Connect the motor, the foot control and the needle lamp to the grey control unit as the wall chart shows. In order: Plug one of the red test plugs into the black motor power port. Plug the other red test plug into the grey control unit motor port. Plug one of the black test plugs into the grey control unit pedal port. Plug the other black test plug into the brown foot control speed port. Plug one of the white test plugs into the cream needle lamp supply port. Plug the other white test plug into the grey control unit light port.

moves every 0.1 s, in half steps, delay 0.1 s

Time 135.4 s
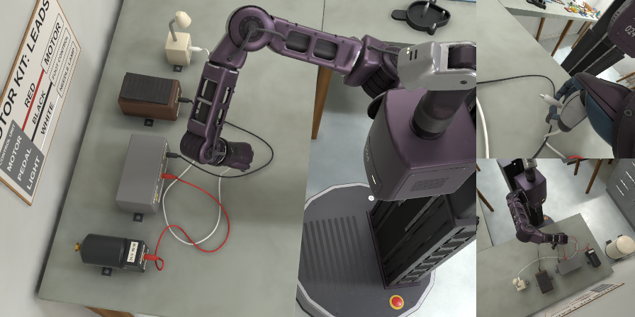C566 R493796381486598514598511518004t515527590i515548592m506537556r491535550l482534545e503715415

R467492458496462509500e498496451
R465496458495460507500e498498453
R465498458495460507500e500498453
R463500459496460509500
R463504461496460509500
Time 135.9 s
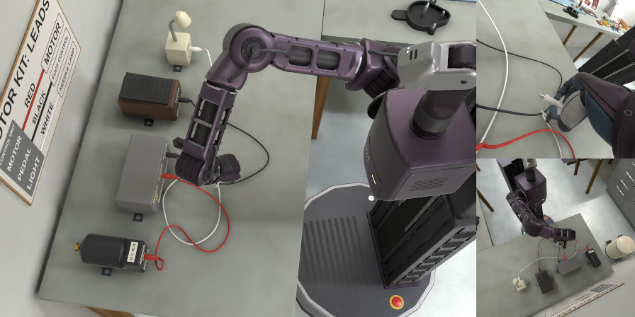C566 R483794370477597503585519550004t515527590i515548592m506537556r491535550l482534545e503713402

R462508463496460509500
R462512465496460509500
R460514467496460509500
R464516473496460509500t500503499i501496498
R467518478496460509500
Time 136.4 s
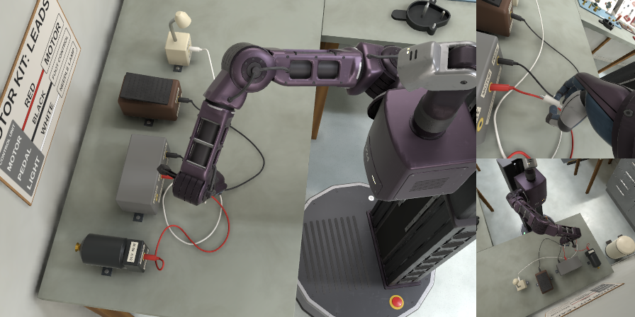C566 R472797361471595490560526576004t515527590i515548592m506537556r491535550l482534545e502717393

R468518486496462509500r500501499
R474516491495462507500i500497498
R479516496495460507500
R484514499495462507500
R490506502497476507500
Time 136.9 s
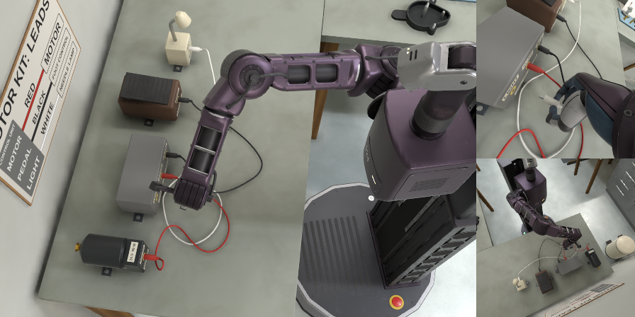C566 R464802357471593476528532590004t514527590i515548591m506537556r491535549l482534545e502720393

R498500500
hold
hold
R486508501500504502500
R468516505501506504500
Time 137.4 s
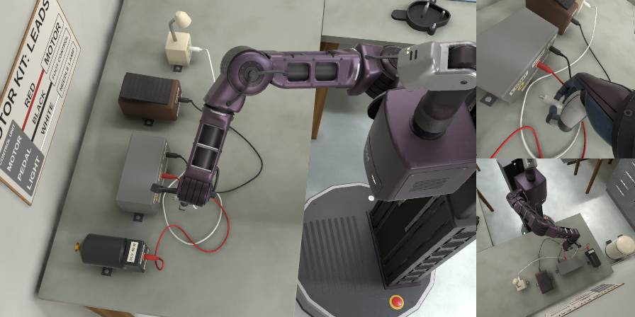C566 R462803357471591471517534592004t514527590i515548591m506537556r491535549l482534545e501719394

R466514503501506504500
R474506501t501504499i501496499
R480500502t501505498
R484498503i501495498m500500499l500500499
R487498505t501507497i501494497m500500498r500500499
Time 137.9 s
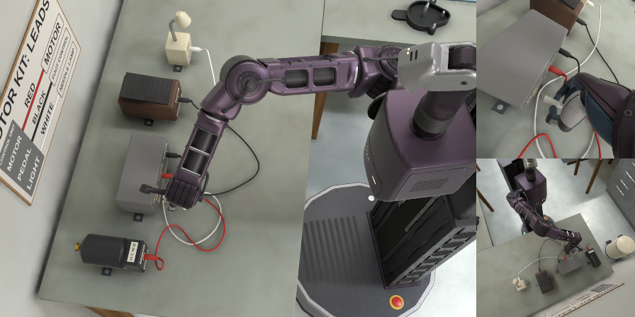C566 R455805357468591473520534592003t514526591i516548592m506537556r491535549l482534545e501725392

R486498503i501493497r500501498
Rt501508497m500500498l500501499
Ri501493496
Rr500500499l500501499
R498500500t501508497
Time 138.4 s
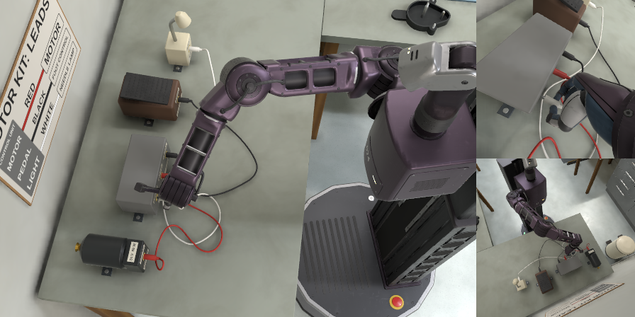C566 R453805358468591473520534592003t514527590i515547592m506537553r492536548l482535543e500726392

Rt501510496i502491495
Rt502516492i503486491m500500501r500500501l501499501
R498498498t503520488i504482487
R493498497r499500500l501500500
R491498498i504481487m500500499r500500499l500501499
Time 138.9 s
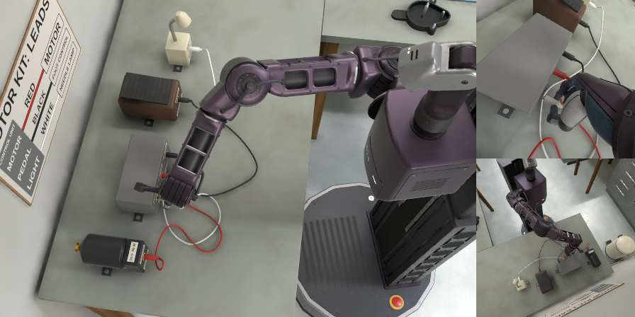C566 R453805358468591473520534592001t513528590i516547592m506537554r492536548l482535544e500726392

R487498499t504519489
R485498497
R483500497
R481500498
R479500498
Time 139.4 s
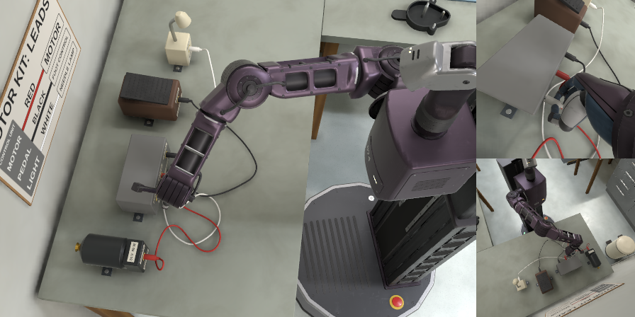C566 R451805358469591473520534592000t513530589i515548592m506537553r492536547l482535543e500727391

R478498501
R484500499
hold
hold
R494500499
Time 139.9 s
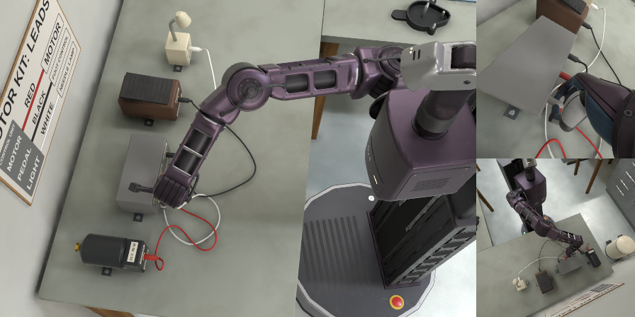C566 R450805358468591473520534592000t512530589i515548592m506537553r492536547l482535543e500728390

R500500500
R506500501
R510500500
R510500500500500500500
Rt503517490i504482487m500501500
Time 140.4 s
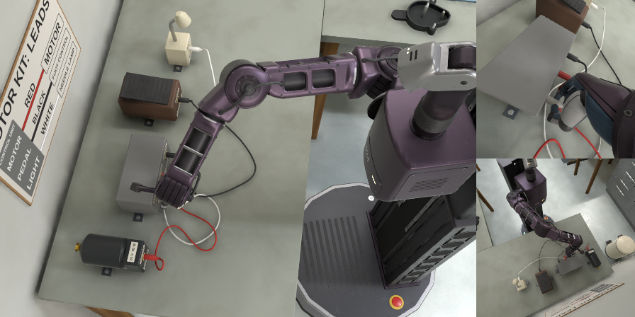C566 R451805358468591473520534592001t513529589i515548592m506537553r492536547l482535543e500727392

Rt503518489i504481486
Rt503519489
Ri504480486
R504500499
Ri504481486
R504500499t503514493i503487490m500499502r500500501l500500501
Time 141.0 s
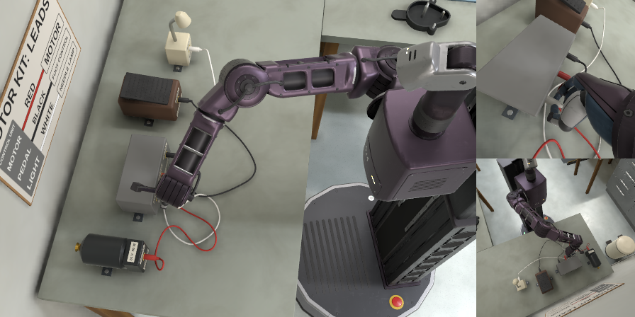C566 R451805358468591473520534592001t513529590i516547592m506538553r492536547l482535543e500727392

Rt501502499i500500497m500500505r500499503l501498504
Rt501493502i499509499m500499508r500498507l501497505
Rt501491502i499511499m500499507l501498505
Rt501491502i499510500
Rt500496500i499508500m500500502r500500502l500500502
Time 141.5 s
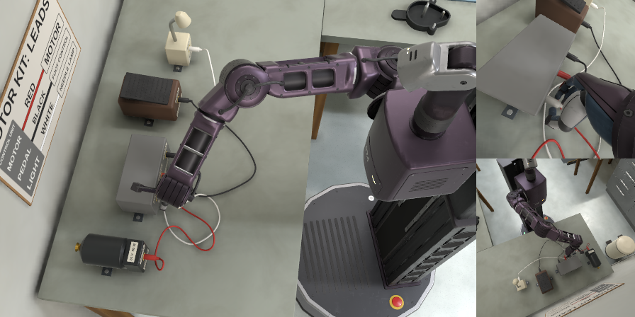C566 R451805358468591473520534592011t514522591i515555591m506537561r492534554l482533548e500727392

R502498502t500500499i499506500r500500502
R505496503i499505500l500500501
R509486506
R518472508
R532456508i499502501
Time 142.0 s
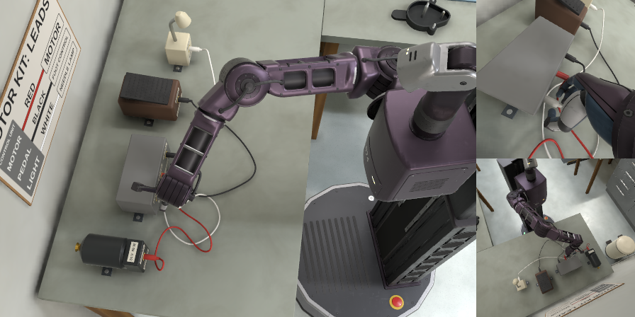C566 R452804359468591473519534592015t514521591i514560591m506537562r492534556l482533550e500726392

R546444503
R561434497i500499501
R572432493t499494500i499505500
R576436490t499492500i500504499
R571442487t499494500
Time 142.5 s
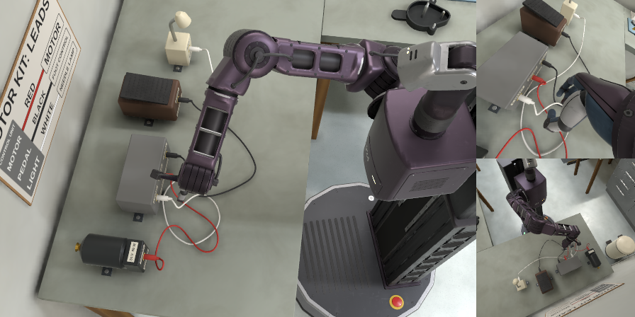C566 R466788359468591473520535592020t514518591i513563592m506537562r492534556l482533550e504711398

R561454487
R547466490
R527480494
hold
hold
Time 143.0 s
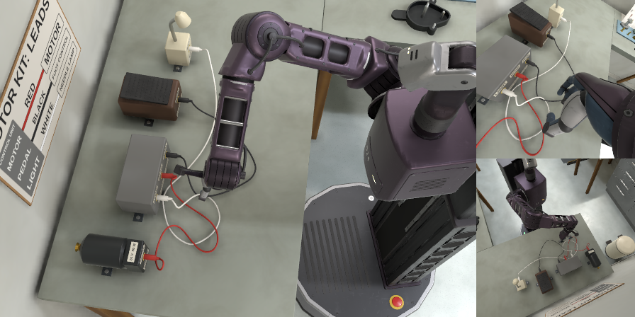C566 R477779357468591473520534592025t513514591i514565591m506537562r492534556l482533550e508701400

hold
hold
hold
hold
hold
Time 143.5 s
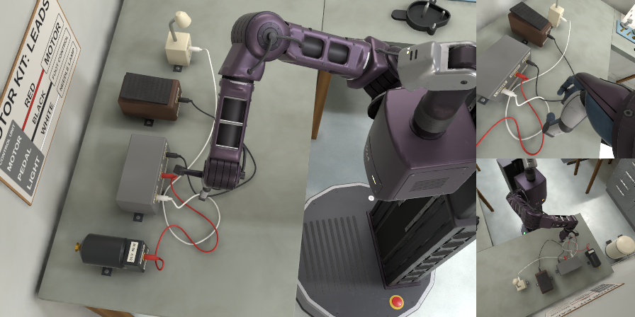C566 R477779357468591473520534592025t513514591i514565591m506537562r492534556l482533550e508701400

hold
hold
hold
hold
hold
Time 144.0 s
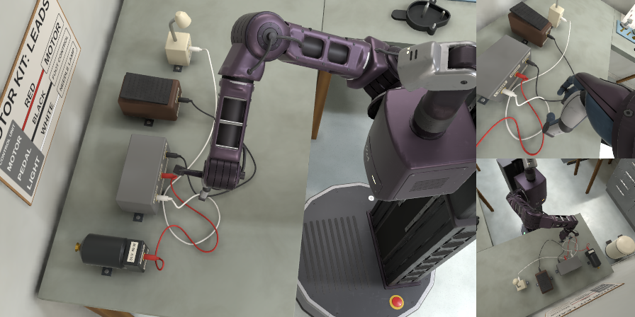C566 R477779357468591473520534592025t513514591i514565591m506537562r492534556l482533550e508701400

done
